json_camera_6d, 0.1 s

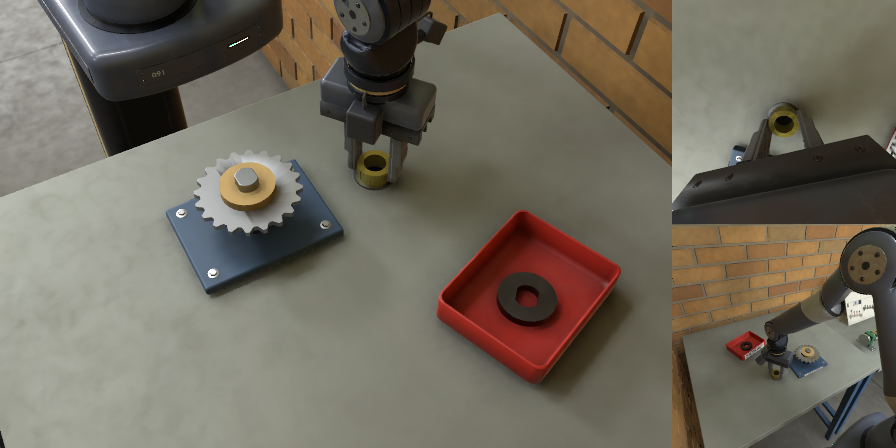R 44 -69 841, 1 60 80, 91 33 -26, 38. Camera 1522, -2 -61 -79
{"arm": {"position": [0.044, -0.069, 0.841], "rotation": [0.420, -0.727, 0.544, 0.907, 0.327, -0.264], "gripper": 0.038}}

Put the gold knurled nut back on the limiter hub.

{"arm": {"position": [0.043, -0.082, 0.822], "rotation": [0.352, -0.749, 0.562, 0.936, 0.273, -0.222], "gripper": 0.000}}
